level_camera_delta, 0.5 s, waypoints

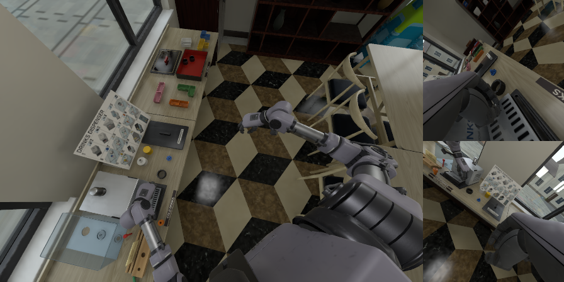R 190 694 352, 0 100 0, -98 0 19, 16, tips 15 31 125, 22 62 125, 5 62 125, -11 40 66, -27 37 59. L -341 870 58, -19 97 11, -22 7 -97, 2, tips 16 -41 122, 21 -59 125, 5 -57 124, -12 -43 56, -28 -40 51. Base. Camera 942, 0 92 39, 100 0 0

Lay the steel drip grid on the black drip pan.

R500500500500500500501t500500500i500500500m500500500r500500500l500500500 L504504493498500499499t501479490i499511495m500509495r500500500l500500500 B500500500
